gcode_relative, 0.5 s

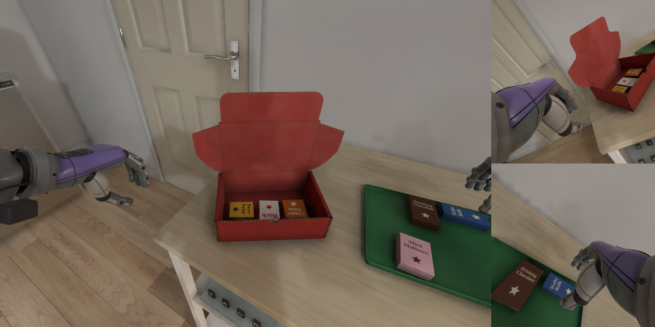R 623 -468 847, 0 0 -100, 94 -33 0, 67, tips 15 5 124, 21 88 125, 4 88 126, -12 88 122. L 470 260 913, 28 -15 -95, -91 27 -31, 26, tips 15 -26 125, 21 -67 125, 4 -67 125, -12 -68 121. Base. Camera 205 12 1196, 80 11 -60, 13 -99 0

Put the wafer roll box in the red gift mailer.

T1 G91 G1 X-1.2 Y0.4 Z-55.4 A0.0 B0.0 C-3.0 S51.8
T1 M100 (thumb) 0.1 7.0 0.0
T1 M100 (index) 0.0 -6.2 0.0
T1 M100 (middle) 0.0 -6.1 0.0
T1 M100 (ring) 0.0 -6.2 0.0
